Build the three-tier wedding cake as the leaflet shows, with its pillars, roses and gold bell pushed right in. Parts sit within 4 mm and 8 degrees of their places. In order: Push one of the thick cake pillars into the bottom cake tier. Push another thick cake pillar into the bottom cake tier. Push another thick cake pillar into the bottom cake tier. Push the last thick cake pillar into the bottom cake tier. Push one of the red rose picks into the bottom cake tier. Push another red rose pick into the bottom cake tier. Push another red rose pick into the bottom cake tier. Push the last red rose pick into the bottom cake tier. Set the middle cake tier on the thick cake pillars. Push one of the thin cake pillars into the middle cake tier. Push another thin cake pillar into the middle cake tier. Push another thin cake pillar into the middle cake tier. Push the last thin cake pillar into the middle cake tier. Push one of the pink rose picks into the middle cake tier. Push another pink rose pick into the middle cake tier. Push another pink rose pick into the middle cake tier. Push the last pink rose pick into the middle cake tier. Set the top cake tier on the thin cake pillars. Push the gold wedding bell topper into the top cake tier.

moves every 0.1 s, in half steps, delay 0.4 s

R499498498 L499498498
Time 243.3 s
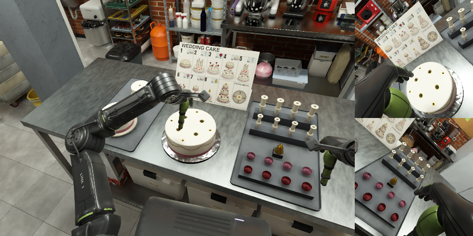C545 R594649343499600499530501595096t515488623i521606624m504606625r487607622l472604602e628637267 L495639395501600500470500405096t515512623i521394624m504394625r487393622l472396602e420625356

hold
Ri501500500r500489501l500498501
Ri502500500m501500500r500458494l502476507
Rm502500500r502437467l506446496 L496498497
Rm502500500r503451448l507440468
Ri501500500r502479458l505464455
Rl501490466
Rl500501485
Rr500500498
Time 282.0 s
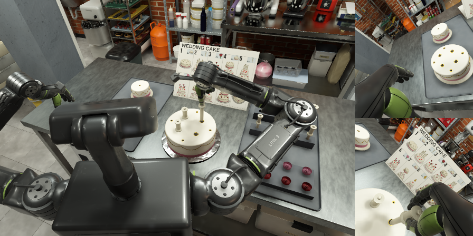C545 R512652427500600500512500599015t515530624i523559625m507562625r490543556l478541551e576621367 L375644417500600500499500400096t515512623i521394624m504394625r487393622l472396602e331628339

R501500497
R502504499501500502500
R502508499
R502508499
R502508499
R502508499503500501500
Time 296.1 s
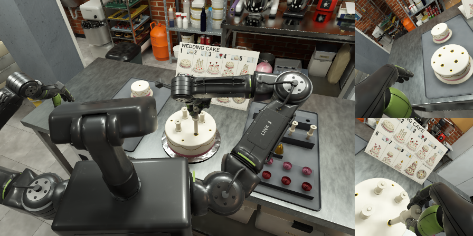C545 R505652408500600500554500584014t515531624i524561626m506560625r490543556l478542551e566599368 L375644417500600500499500400096t515512623i521394624m504394625r487393622l472396602e331628338

R501510497
R502508499
R502508499
R503508496
R503508496
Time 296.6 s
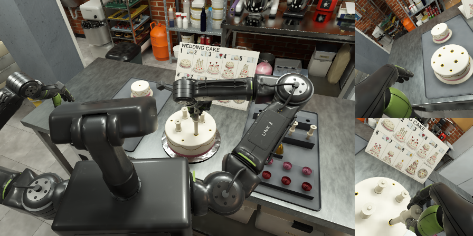C545 R506654408499600501554500584014t515531624i524561626m506560625r490543556l478542551e567601368 L375644417500600500499500400096t515512623i521394624m504394625r487393622l472396602e331628338

R503508496
R501506497
hold
hold
Rt502511497i499494498m499494498
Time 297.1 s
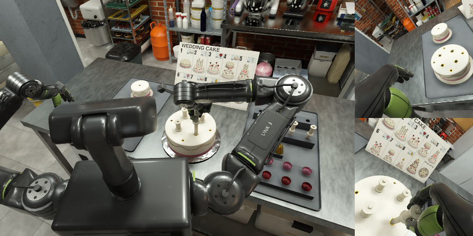C545 R506657408498600501554500584014t515531624i524561626m506560625r490543556l478542551e568602368 L375644417500600500499500400096t515512623i521394624m504394625r487393622l472396602e331628338

hold
R504510498
R502528499
R502548499
R502562499t500509497i499495498m500496498
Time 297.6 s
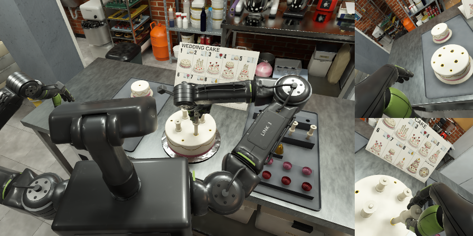C545 R506658408498600501554500584014t516531624i524561626m506560625r490543556l478542551e567602369 L375644417500600500499500400096t515512623i521394624m504394625r487393622l472396602e331628338

R502558499t500507498i499496498m500497498e495522513
R501544497
R501528497t500508498
R503520496
R504512498
